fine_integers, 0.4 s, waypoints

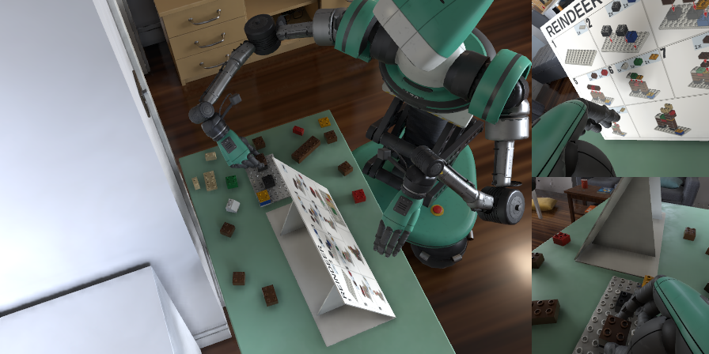R 504 -301 49, -44 30 -85, 55 84 2, 13, tips 15 29 124, 15 69 125, 7 45 63, -10 43 56, -22 42 51. L 544 155 150, 0 0 -100, -100 0 0, 96, tips 15 12 123, 21 -106 124, 4 -106 125, -13 -107 122, -28 -104 102. Base. Camera 1229 416 1546, -39 -37 -84, -59 80 -8
50407,-30118,4866,-7346,-24937,-2332,1286,1468,2909,12388,1455,6863,12490,666,4527,6290,-1008,4320,5579,-2186,4168,5063,54383,15516,15041,22210,-22205,-14,9600,1507,1199,12309,2111,-10566,12423,401,-10620,12530,-1254,-10689,12155,-2811,-10440,10220,0,0,0

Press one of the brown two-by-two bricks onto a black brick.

50422,-30139,3551,-7356,-24946,-2315,0,1920,6653,10551,2209,2932,10638,668,4453,6271,-1037,4260,5604,-2147,4168,5061,54370,15523,15054,22210,-22207,-10,9600,1505,1198,12309,2111,-10565,12424,401,-10619,12530,-1255,-10691,12154,-2811,-10439,10221,0,2,-3
